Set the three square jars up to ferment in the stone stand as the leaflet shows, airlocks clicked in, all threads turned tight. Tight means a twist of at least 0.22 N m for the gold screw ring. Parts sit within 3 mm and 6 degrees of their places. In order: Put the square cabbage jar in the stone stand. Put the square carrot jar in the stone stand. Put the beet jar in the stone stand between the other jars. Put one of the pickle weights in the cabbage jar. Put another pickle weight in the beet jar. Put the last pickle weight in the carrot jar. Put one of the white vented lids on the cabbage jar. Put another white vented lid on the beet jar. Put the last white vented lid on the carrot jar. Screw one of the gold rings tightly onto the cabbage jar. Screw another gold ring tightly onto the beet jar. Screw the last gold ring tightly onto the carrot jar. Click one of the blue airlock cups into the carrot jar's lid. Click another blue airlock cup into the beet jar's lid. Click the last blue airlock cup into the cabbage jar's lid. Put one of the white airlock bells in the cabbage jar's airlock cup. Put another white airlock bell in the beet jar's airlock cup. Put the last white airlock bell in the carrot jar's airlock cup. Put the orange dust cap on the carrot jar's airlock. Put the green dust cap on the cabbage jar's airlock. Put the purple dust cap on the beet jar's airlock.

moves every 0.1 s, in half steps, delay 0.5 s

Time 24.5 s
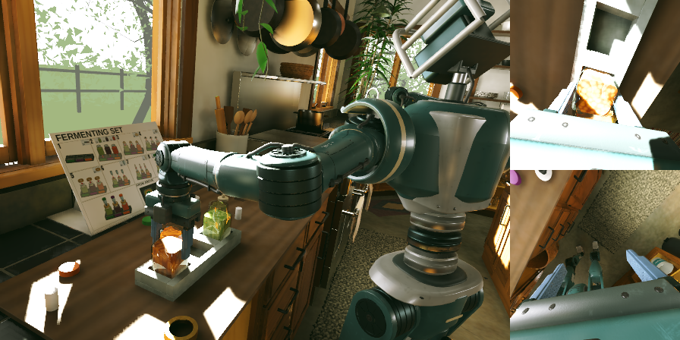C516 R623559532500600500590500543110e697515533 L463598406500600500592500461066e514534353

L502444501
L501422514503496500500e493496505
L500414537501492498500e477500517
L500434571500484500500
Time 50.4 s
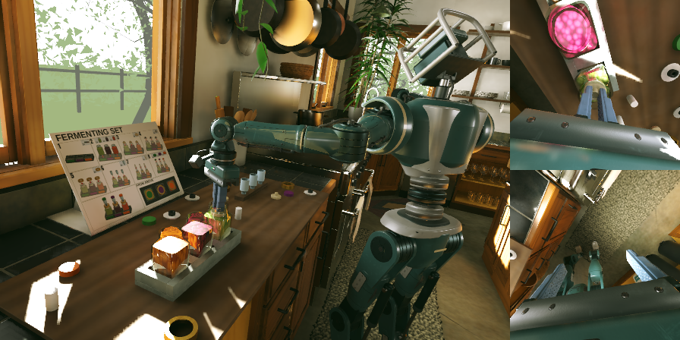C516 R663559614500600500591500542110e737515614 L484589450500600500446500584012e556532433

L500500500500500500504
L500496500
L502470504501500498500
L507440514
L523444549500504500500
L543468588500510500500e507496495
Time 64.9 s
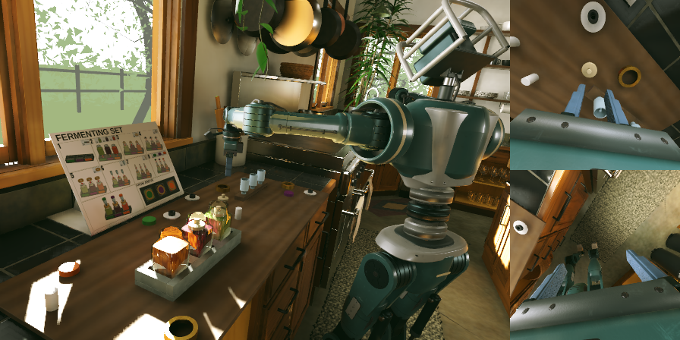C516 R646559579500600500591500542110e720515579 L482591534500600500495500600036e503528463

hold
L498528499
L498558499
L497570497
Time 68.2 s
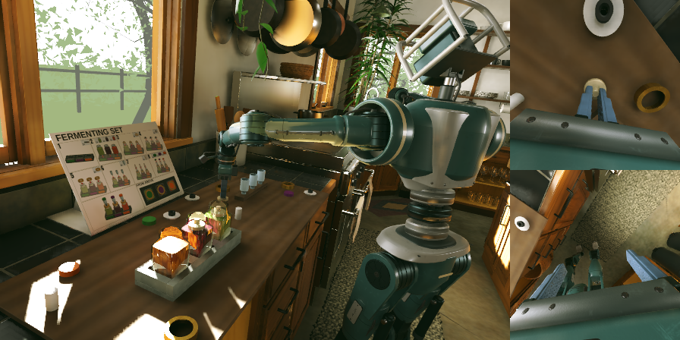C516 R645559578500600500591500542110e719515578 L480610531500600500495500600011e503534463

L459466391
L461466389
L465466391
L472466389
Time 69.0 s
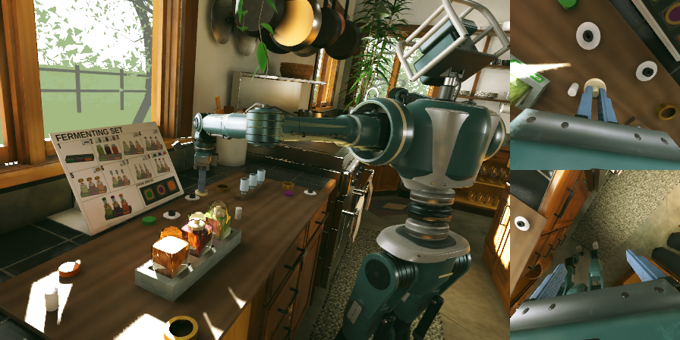C516 R645559578500600500591500542110e719515578 L463592490500600500495500600011e509528431

L493466386e540500447
L497466384e541502453
L500466384
L504468385
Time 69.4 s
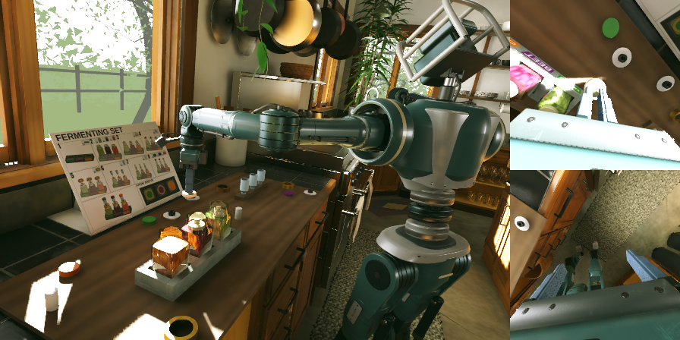C516 R645559578500600500591500542110e719515578 L459584465500600501495499600011e516527417

L507468385
L510472384e539496467
L516492392e536502470
L517512404e533508473
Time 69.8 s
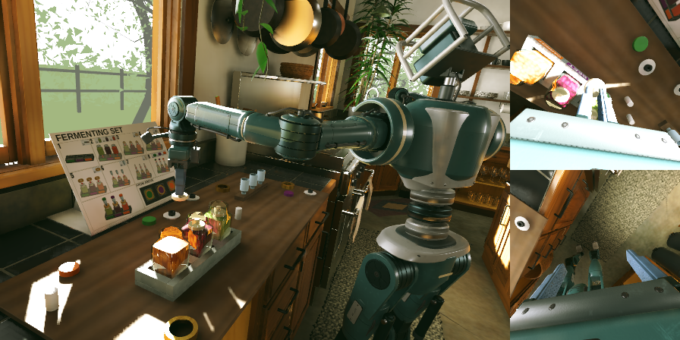C516 R645559578500600500591500542110e719515578 L458577440500600501495499600011e525527407

L511530435e523508483
L506540468
L502528491
hold
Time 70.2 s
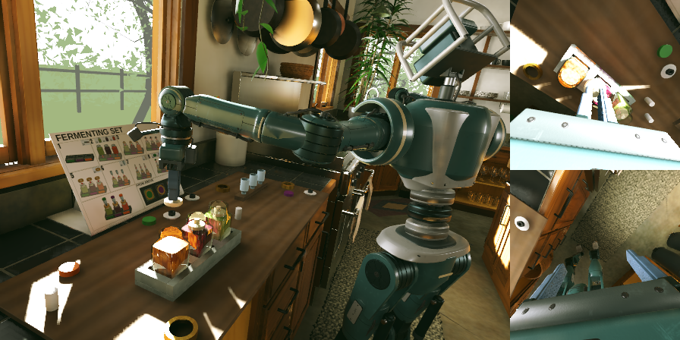C516 R645559578500600500591500542110e719515578 L461572415500600500495500600011e533526400

L500498500
L500498500
hold
hold
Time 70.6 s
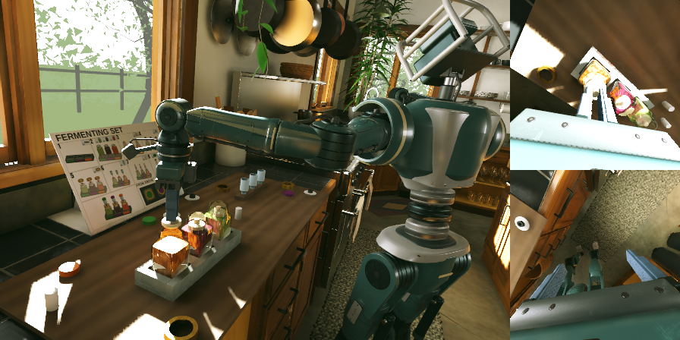C516 R645559578500600500591500542110e719515578 L463579406500600500495500600011e537528397

hold
L500502500
L498506499
L497508497499500502500
L498510499
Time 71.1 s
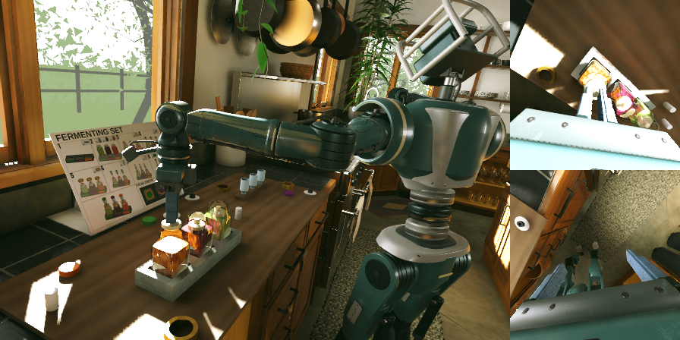C516 R645559578500600500591500542110e719515578 L463579406500600500495500600011e537528397

L500512500
L500512500
L500510500
L500510500
L500512500
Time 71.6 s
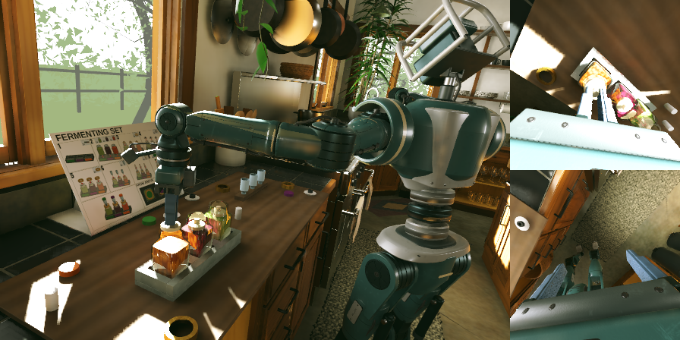C516 R645559578500600500591500542110e719515578 L463580405500600500495500600011e537528397

L500512500
L500510500
L500510500
L500512500
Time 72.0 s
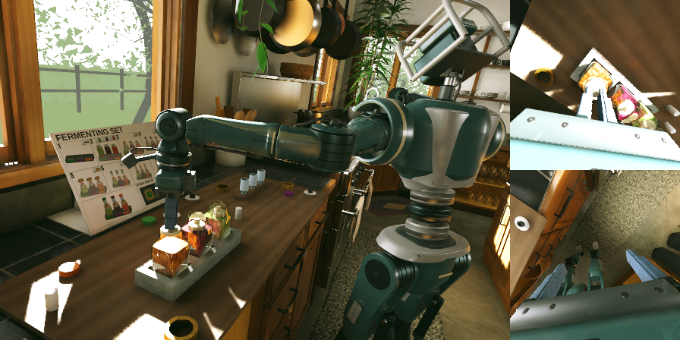C516 R645559578500600500591500542110e719515578 L463583405500600500495500600011e537529397

L498512499
L500510500
L500510500
L498514499
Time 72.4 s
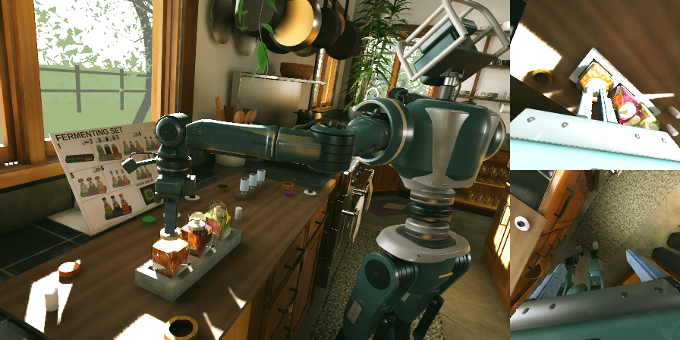C516 R645559578500600500591500542110e719515578 L463585405500600500495500600011e537529397

L497512500
L499510502e503512500
L500512500
L500500500
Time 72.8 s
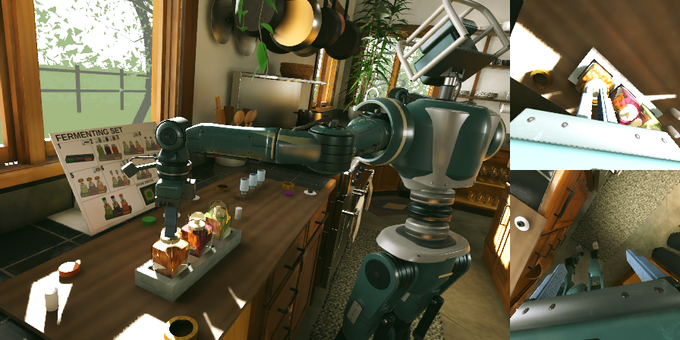C516 R645559578500600500591500542110e719515578 L463588405500600499495500600011e537530397

hold
hold
hold
hold
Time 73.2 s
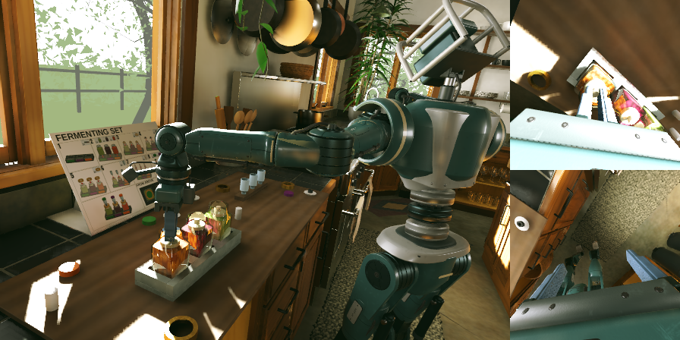C516 R645559578500600500591500542110e719515578 L463589406499600500495500600011e537531397

hold
L500500500500500500510
L500500500500500500505
hold
L500476500
L499444504501500498500
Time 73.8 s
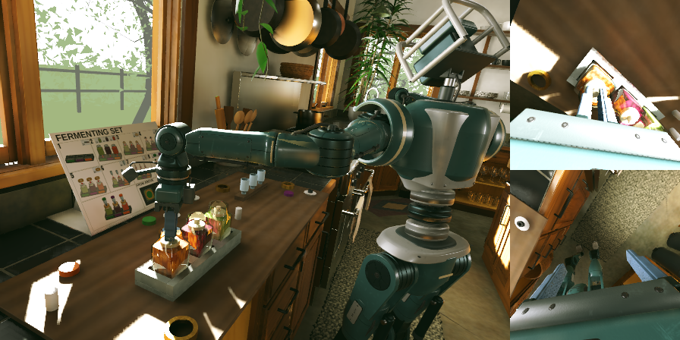C516 R645559578500600500591500542110e719515578 L463589406500600500495500600011e537531397

L498430536501498498500
L496436575
L492466607500496500500
L490500621500494500530e462502528
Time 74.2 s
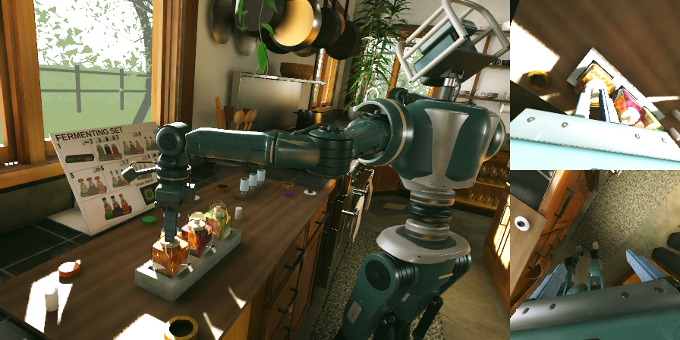C516 R645559578500600500591500543110e719515578 L462587406499600500495500600016e537530397

L489522626500494500500e456510536
L491530624500494500500e453506542
L491532624501492498500e453502549
L491532624501492498500e450500555
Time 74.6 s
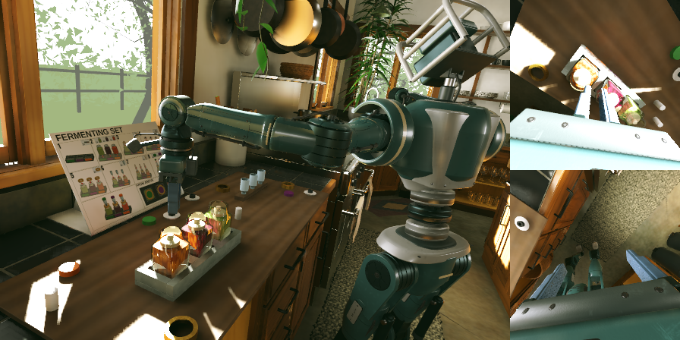C516 R645559578500600500591500542110e719515578 L461575420500600500493500600016e533526400

L491532624500494500500e449500562
L492530625502494501500e451502569
L492530623502492501500
L492530623500492500500
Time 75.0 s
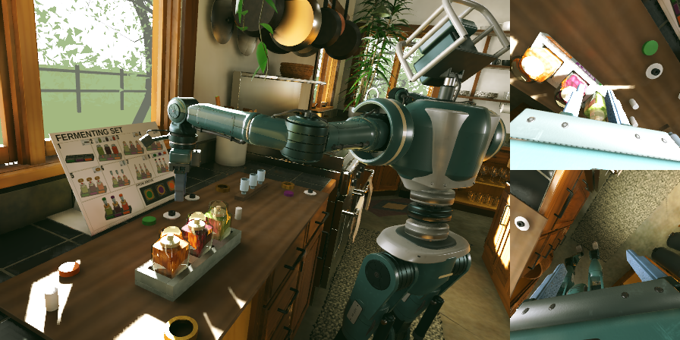C516 R645559578500600500591500543110e719515578 L459581447500600500488500599046e523527409

L492530623500494500500
L491532624502494501500
L491532624502494501500
L492532623500494500500e480508612
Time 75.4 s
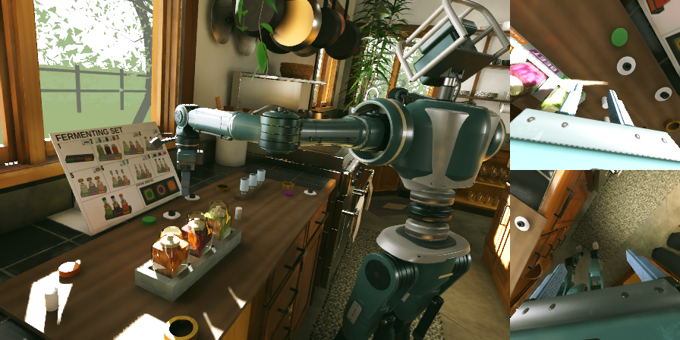C516 R645559578500600500591500542110e719515578 L457587474500600500483500598046e512528424

L490534618500494500500
L490536610500496503500
L493542584
L497542553502498501500
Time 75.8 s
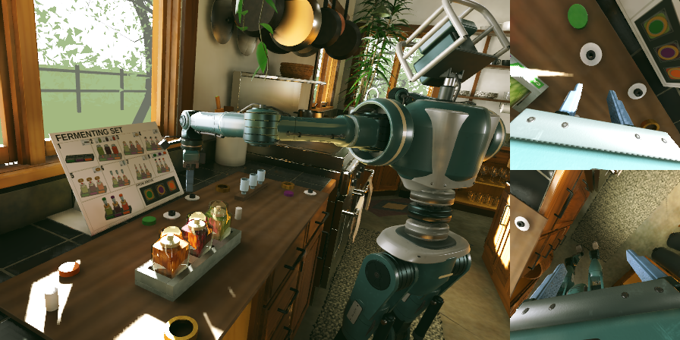C516 R645559578500600500591500542110e719515578 L455594500500600500478500598046e504530446

L499530526
L498514509
hold
hold
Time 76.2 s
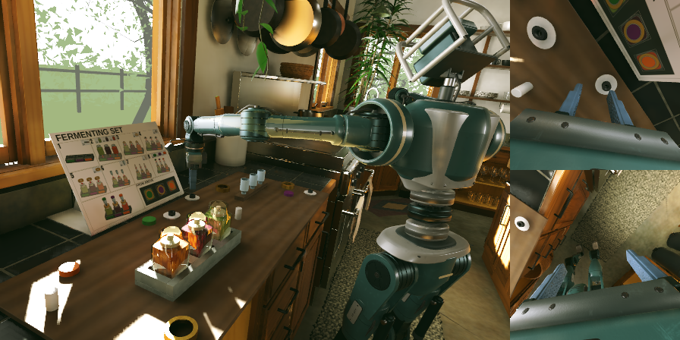C516 R645559578500600500591500542110e719515578 L453603524500600500475500597046e504533471

hold
hold
hold
hold
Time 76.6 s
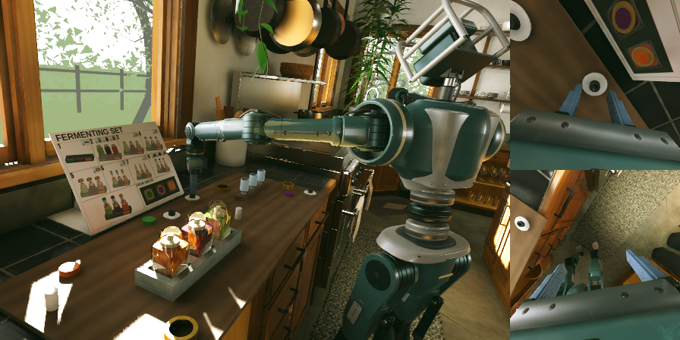C516 R645559578500600500591500543110e719515578 L453607527500600500474500597046e505536476

hold
hold
L498498499
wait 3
L500516500
L500530500
L500532500
L501524498497500500465
L501514498
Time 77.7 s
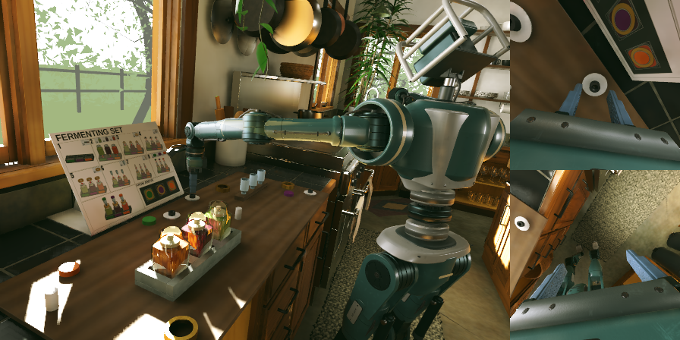C516 R645559578500600500591500542110e719515578 L452607527500600500474500597046e504536475

L500506500500500500500
hold
hold
hold
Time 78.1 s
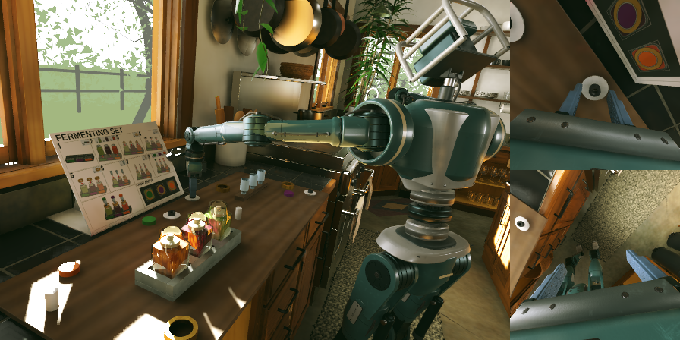C516 R645559578500600500591500542110e719515578 L452612527500600500474500597045e505538477

L501494498
L506470487
L512442468
L524430436
